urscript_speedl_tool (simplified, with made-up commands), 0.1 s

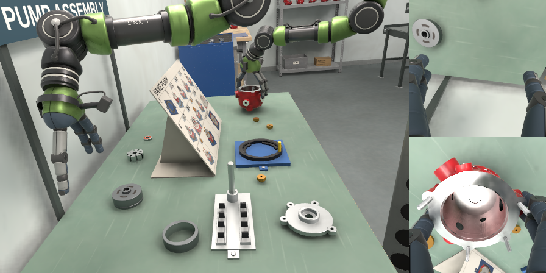R 166 385 1275, 0 100 0, 77 0 -64, 112, tips 0 -65 147, 12 64 147, -12 64 147. L -264 269 510, 0 100 0, -2 0 -100, 126, tips 0 75 145, 12 -74 147, -12 -74 147. Base. Camera 1319, -4 41 91, 100 9 0

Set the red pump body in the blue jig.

right: speedl(in_tool([0.000, 0.000, 0.000, 0.00, 0.00, 0.00]), a=5)
right: rq_move(58)
right: set_thumb([0.000, 0.000, 0.000])
right: set_index([0.000, 0.000, 0.000])
right: set_middle([0.000, 0.000, 0.000])
left: speedl(in_tool([0.000, 0.000, 0.000, 0.00, 0.00, 0.00]), a=5)
left: rq_move(0)
left: set_thumb([0.000, 0.000, 0.000])
left: set_index([0.000, 0.000, 0.000])
left: set_middle([0.000, 0.000, 0.000])
set_base([0.000, 0.000, 0.00])
